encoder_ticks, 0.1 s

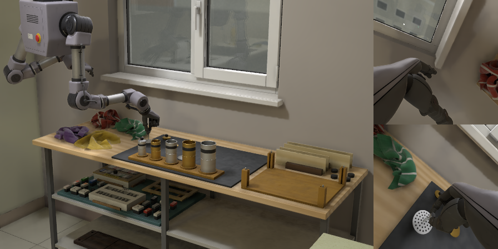R joints -11 5 101 17 -56 -21, 409 -262 89, 0 0 -100, 95 31 0, 0, tips 14 36 124, 21 57 125, 5 43 68, -11 40 60, -27 38 55. L joints -22 24 139 155 72 -163, 380 337 285, 21 55 -81, -94 -10 -31, 96, tips 15 12 123, 26 -105 124, 5 -106 125, -16 -106 122, -40 -102 103. Torso joints 646. Base. Camera -1298 -2534 970, 63 72 -28, 76 -65 1
1924,2100,3202,2241,1415,1809,0,14,36,124,21,57,125,5,43,68,-11,40,60,-27,38,55,1799,2320,3627,3813,2869,191,96,15,12,123,26,-105,124,5,-106,125,-16,-106,122,-40,-102,103,646,0,0,2048

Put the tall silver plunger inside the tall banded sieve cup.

1911,2103,3265,2192,1378,1897,0,17,45,121,20,46,121,5,43,66,-11,41,58,-27,38,54,1799,2318,3627,3813,2868,189,96,15,12,123,26,-105,124,5,-106,125,-16,-106,122,-40,-102,103,646,0,0,2048
